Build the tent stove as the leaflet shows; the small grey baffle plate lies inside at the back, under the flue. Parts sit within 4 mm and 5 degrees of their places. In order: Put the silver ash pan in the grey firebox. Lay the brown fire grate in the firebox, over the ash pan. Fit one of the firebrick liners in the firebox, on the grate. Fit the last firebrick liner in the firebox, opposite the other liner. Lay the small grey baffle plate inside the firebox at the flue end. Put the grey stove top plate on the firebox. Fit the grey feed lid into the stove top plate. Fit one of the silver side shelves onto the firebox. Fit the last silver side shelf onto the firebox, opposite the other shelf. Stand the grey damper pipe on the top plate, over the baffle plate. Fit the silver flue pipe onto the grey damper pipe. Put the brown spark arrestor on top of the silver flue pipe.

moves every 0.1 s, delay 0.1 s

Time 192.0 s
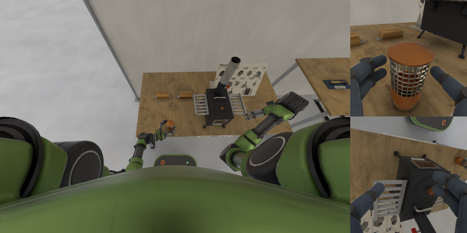C566 R619665326462592510411466469076t500453645i512546647m488546647e570651263 L489721331561521576578500437068t500543645i512458647m488458647e444653235 E500566

Lt500495500i500505500m500505500
Lt500495500i500505500m500505500
Lt500495500i500505500m500505500
Lt500495500i500505500m500505500
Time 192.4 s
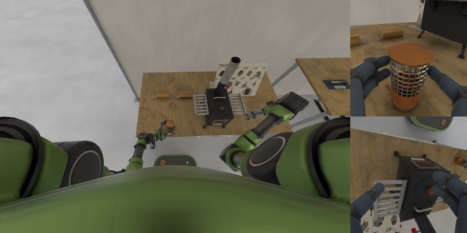C566 R619665326462592510411466469076t500453645i512546647m488546647e570651263 L489721331561521576578500437055t500536645i512464647m488464647e444653235 E500566

Lt500495500i500505500m500505500
Lt500499500i500501500m500501500
Lt500488497i500509498m500509498
Lt500476492i500518495m500519495
Lt500467487i500525492m500526492
L499499499
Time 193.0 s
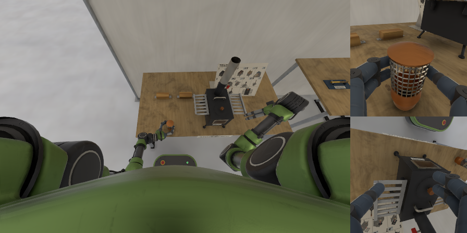C566 R619665326462592510411466469076t500453645i512546647m488546647e570651263 L489721331561521576578500437047t500532645i512468646m488467647e444653235 E500566

L499493499t500470489i500526492m500527492
L499485499
L500477500
L500474499
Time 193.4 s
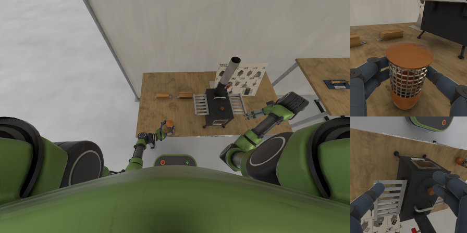C566 R619665326462592510411466469076t500453645i512546647m488546647e570651263 L489720331561521576578500437046t500531644i512469646m488467646e444653234 E500566

L500479499
hold
L499495499
hold
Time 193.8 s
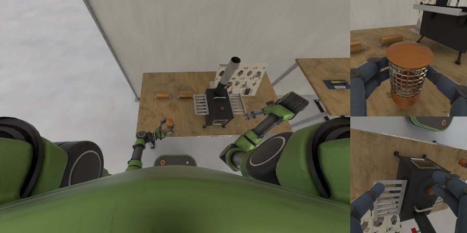C566 R619665326462592510411466469076t500453645i512546647m488546647e570651263 L489713331561521576578500437046t500531644i512469646m488467646e444652229 E500566

hold
hold
L507489505499504500500
L515477512499508501500
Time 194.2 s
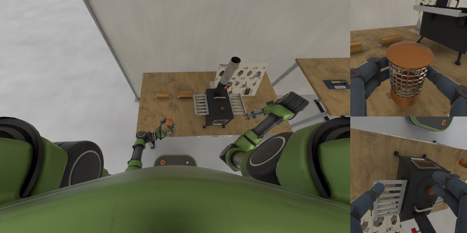C566 R619665326462592510411466469076t500453645i512546647m488546647e570651263 L489713331562521576578500437046t500531644i512469646m488467646e444652229 E500566

L527458521498513502500
L536446527498516502500
L541436530499517502500
L543431531500516501500
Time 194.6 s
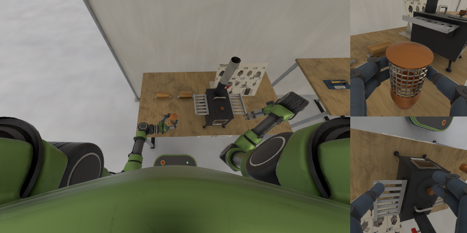C566 R619665326462592510411466469076t500453645i512546647m488546647e570651263 L498699338571524566568500427046t500531644i512469646m488467646e443652233 E500566

L543429530500515501500
L543428529500514500500
L542428528500513500500
L541428528501512499500
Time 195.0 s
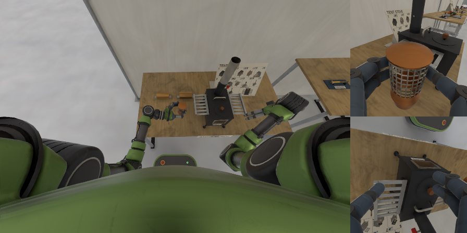C566 R619665326462592510411466469076t500453645i512546647m488546647e570651263 L513676348581525553554500416046t500531644i512469646m488467646e443654246 E500566

L541427528501510499500
L540426527501509499500
L540426526500508500500
L540426526500508500500
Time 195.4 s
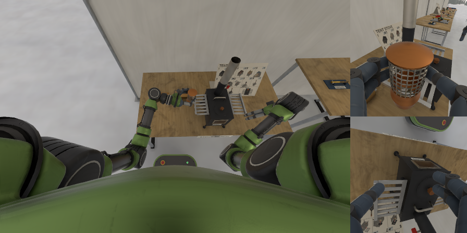C566 R619665325462592510411466469076t500453645i512546647m488546647e570651263 L527652357587525543544501410046t500531644i512469646m488467646e447652264 E500566

L540426525500507500500
L540425525500506499500
L540425524500504499500
R499499499 L540425524501503499500
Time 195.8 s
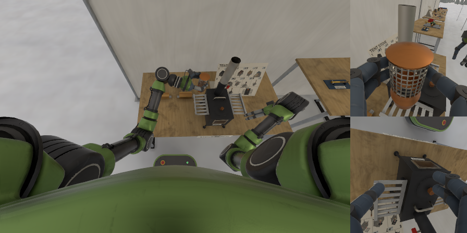C566 R619665325462592510411466469076t500453645i512546647m488546647e570651263 L541628366590525535537500407046t500531644i512469646m488467646e456645284 E500566

L540425523501502500500
L541425523501502500500
L543426523
L546429523
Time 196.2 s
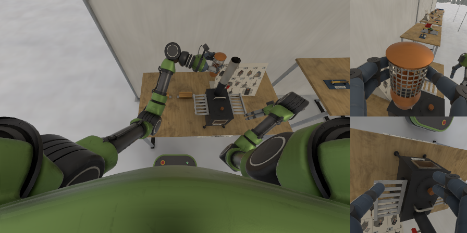C566 R619665325462592510411466469076t500453645i512546647m488546647e570651262 L555603374591525533534501406046t500531644i512469646m488467646e466633301 E500566

L551434523500499499500
L555444522500498499500
L551473519
L541503515500497500500
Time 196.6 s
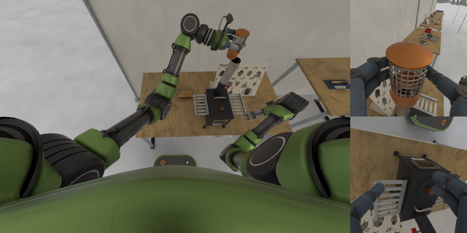C566 R619665325462592510411466469076t500453645i512546647m488546647e570651262 L573583382591525533534500406046t500531644i512469646m488467646e478615314 E500566

L524524509
L510528503
L501521500
hold
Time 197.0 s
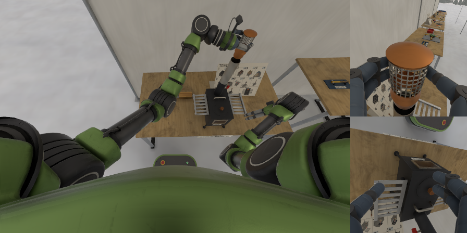C566 R618665325462592510411466469076t500453645i512546647m488546647e569651262 L581589385590525535536500407046t500531644i512469646m488467646e484610315 E500566

hold
hold
hold
hold
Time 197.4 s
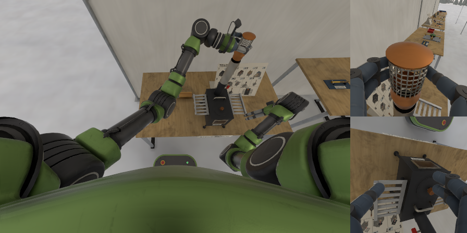C566 R618665325462592510411466469076t500453645i512546647m488546647e570651262 L581590385590525535536500407046t500531644i512469646m488467646e484611314 E500566

hold
hold
L497498498
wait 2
L498498498
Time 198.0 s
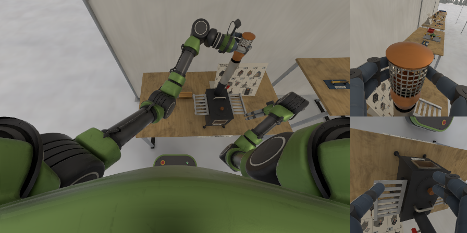C566 R618665325462592510411466469076t500453645i512546647m488546647e570651262 L581590385590525535536500407046t500531644i512469646m488467646e483611314 E500566

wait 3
L499501498
L500503498501500500500
L501505498
L501506499
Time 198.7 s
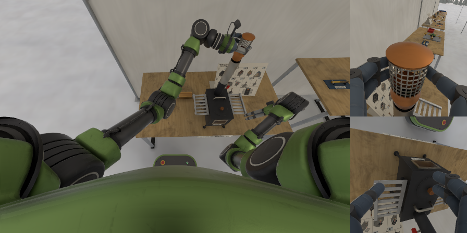C566 R618665325462592510411466469076t500453645i512546647m488546647e570651262 L581591385590525535536501407046t500531644i512469646m488467646e483612314 E500566

L500506499
L499506499
L498505498
L498505498
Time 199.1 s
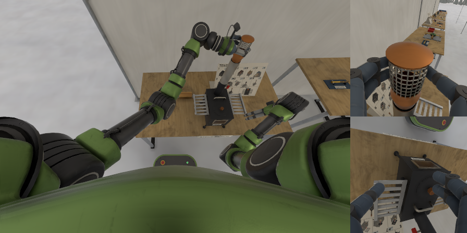C566 R618665325462592510411466469076t500453645i512546647m488546647e570651262 L582594385590525535536501407046t500531644i512469646m488467646e483612313 E500566

L498505498
L499506499
L499506499
L499506499
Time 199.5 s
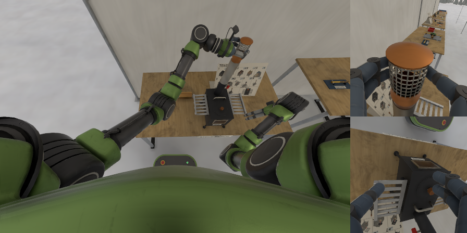C566 R618665325462592510411466469076t500453645i512546647m488546647e570651262 L582596385590525535536501407046t500531644i512469646m488467646e483613313 E500566

L498506498
L498506498
L498506498
L499506499t500471490m500528491
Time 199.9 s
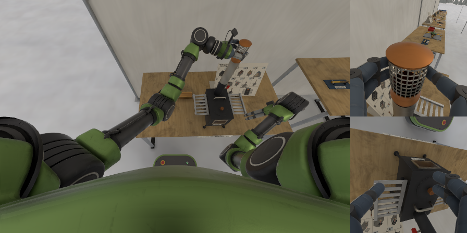C566 R618665325462592510411466469076t500453645i512546647m488546647e570651262 L582599385590525535536501407046t500531644i512469646m488467646e483614312 E500566

L499506499
hold
hold
hold
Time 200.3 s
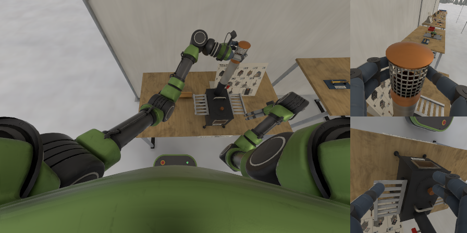C566 R618665325462592510411466469076t500453645i512546647m488546647e570651262 L582601385590525535536501407046t500531644i512469646m488467646e482615312 E500566

hold
L499498499t500478494i500520495m500521495
L499497499t500492499i500507499m500507499
Lt500501500i500499500m500499500
L497496498t500502500i500498500m500498500
L489492494t500502500i500497500m500497500
L478488490t500503500i500496500m500496500
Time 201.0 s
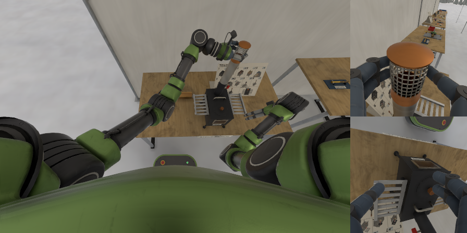C566 R618665325462592510411466469076t500453645i512546647m488546647e570651262 L582600385590525535536501407050t500533645i512467646m488466647e482615312 E500566

L463482485t500513500i500487500m500488500
L451480483500501500500t500514500i500487500m500490500
L442481485498502501500t500510501i500491500
L438486489497503503500i500497500
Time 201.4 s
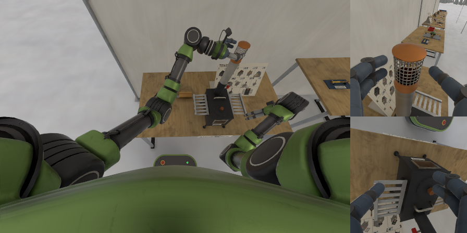C566 R618665325462592510411466469076t500453645i512546647m488546647e570651262 L572595382590525535536501407070t500544645i512457647m488457647e478620310 E500566

L436491491496504504500
L438494492496504505500
L447497492496504505500
L459498493497503504500
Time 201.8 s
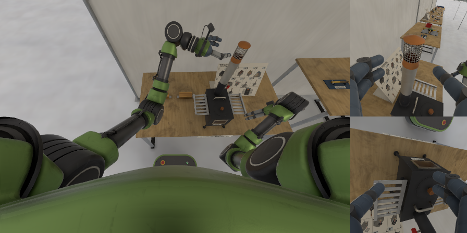C566 R619665325462592510411466469076t500453645i512546647m488546647e570651262 L552592379590529531533499406077t500548646i512454647m488454647e469624311 E500566

L475498495
L487499497
hold
hold
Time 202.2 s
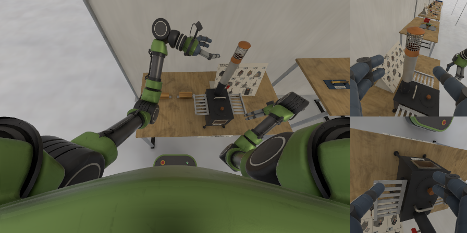C566 R619665325462592510411466469076t500453645i512546647m488546647e570651262 L541591377590533528531498405077t500548646i512454647m488454647e464625312 E500566

hold
hold
hold
hold
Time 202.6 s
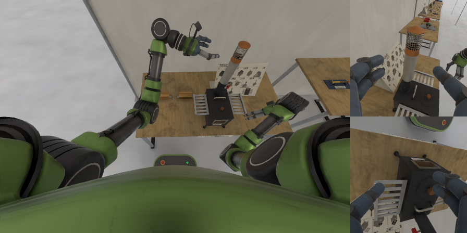C566 R619665325462592510411466469076t500453645i512546647m488546647e570651262 L541592377590533528531498405077t500548646i512454647m488454647e464625312 E500566

hold
hold
hold
hold
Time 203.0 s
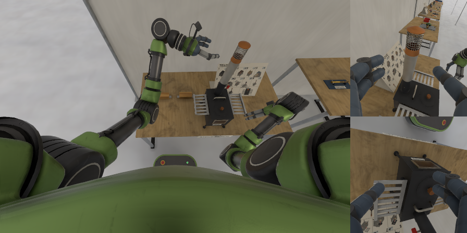C566 R619665325462592510411466469076t500453645i512546647m488546647e570651262 L541592377590533528531498405077t500548646i512454647m488454647e464625312 E500566

done
